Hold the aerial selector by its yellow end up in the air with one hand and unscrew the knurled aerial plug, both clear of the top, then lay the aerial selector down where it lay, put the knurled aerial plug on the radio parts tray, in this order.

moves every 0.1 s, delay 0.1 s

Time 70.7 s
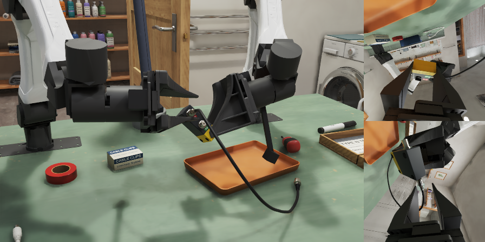C521 R509548394599510512505408539036 L512566407410524463526461412050

R496505500493514530500 L516472504499487471500
R493507501494514532500 L518473504500486470500
R489508500494515533500 L520475504502484470500
R487509498494515534500 L520480503504483470500
R485510497494515534500 L519483502506483471500
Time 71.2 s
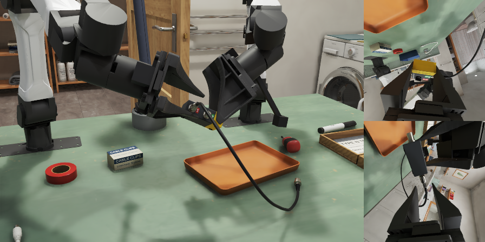C521 R509549394592540496537417542036 L515560409428551453526457413050

R485513498495515534500 L518482501506483471500
R484515498495515534496 L517479500506482471500
R485513500496516532500 L514476499505482471500
R488508502497516529494 L509476498504483472500
R492496505497512520500 L501477495502487480500
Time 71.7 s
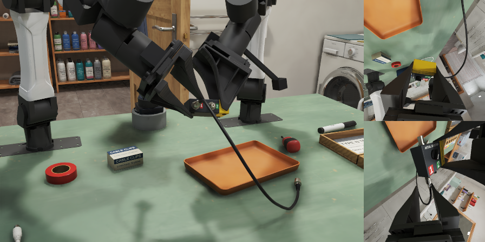C521 R508549394574564480566436539028 L517554410455573449526456414050

R495487508496508510500 L495478493498492488500
R497488508498504504500 L492481491496496496500
R498493508499501501500 L491484490496499500500
R498493507 L492486490496500502500
hold
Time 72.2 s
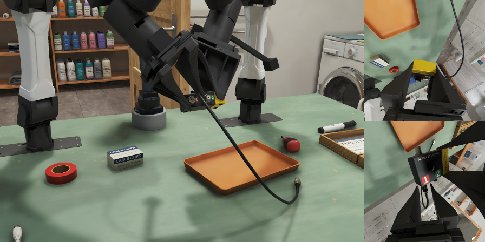C521 R507548396568570476573442538028 L515551409465578448525454415050

L493486491495500502500
R498493505500501499472
hold
hold
hold
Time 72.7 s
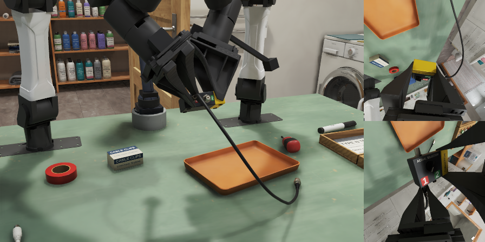C521 R507548396568570476573442538010 L515551409464578448525454415050

R498492505499500498500 L493486491495501503500
R503487505498496492500 L489480489491505507500
R507481505498492485500 L484474487487509513500
R510475506498488478500 L481470485484514519500
R513470508499484471500 L476468485480519524500
R515466509499481467500 L475466486478522529500
R514465509499480464500 L473465486476524531500
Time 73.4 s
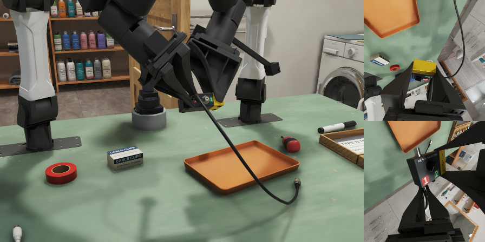C521 R507547396576562481564434540010 L516552408455573448525455414050

R513468507500479463500 L471469487477524534500
R511472506501479463500 L471474487478525535500
R508473506501479462500 L471476489479525536500
R506472506501479462500 L472476493479526535500
R504471507501479463500 L475476496479526534500
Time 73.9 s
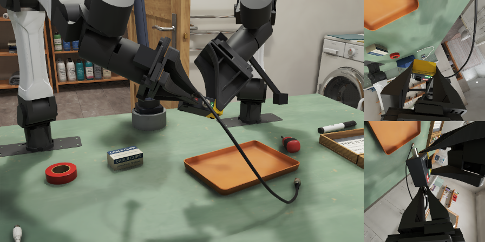C521 R508545396594535497532417546010 L514554406428550451526454415050

R501476506502480465500 L477481499481526533500
R499493502506485472500 L481499499487523532500
R497511498509489479500 L485517500493520529500
R497515498509493486500 L488518503496515522500
hold
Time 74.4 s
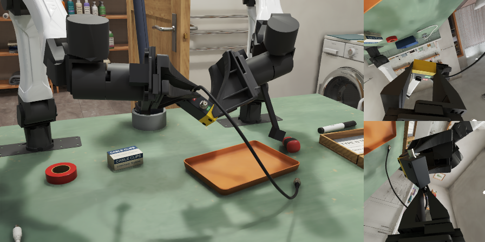C521 R509545396599504515497409542010 L511559404410519461528455415050

R497495499
hold
L495487503
hold
hold
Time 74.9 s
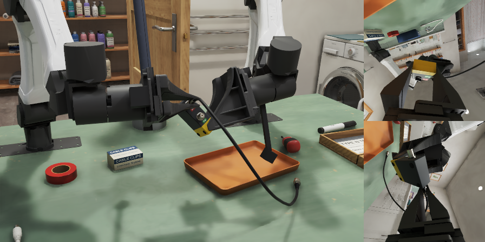C521 R508546397598498518491408538010 L510561404407511465528457414050

hold
hold
hold
hold
R501502492499506506520 L500497504498501495500
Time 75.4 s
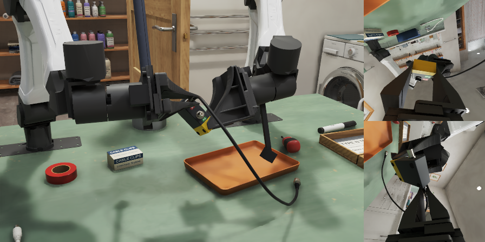C521 R508546397598497519490408539010 L510561404407511465528457414050

R501505488497509514526 L504499505500497488500
R501509489496512521500 L509500508503494481500
R500506492494513526500 L514492508503490476500
R497502496492513528500 L515479505500489472500
R495505499493514530500 L516473503499487471500
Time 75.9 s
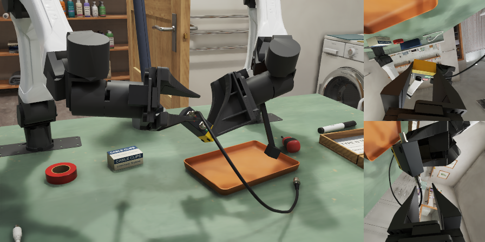C521 R509547393598518507513410542036 L513564407414532460526460412050

R492508502494514532500 L517473504500486470500
R489509501494515533500 L519475504501484470500
R487510499494515534500 L519481504504484470500
R486509498494515534500 L519483502506483471500
R485512497494515534500 L518482501506483471500
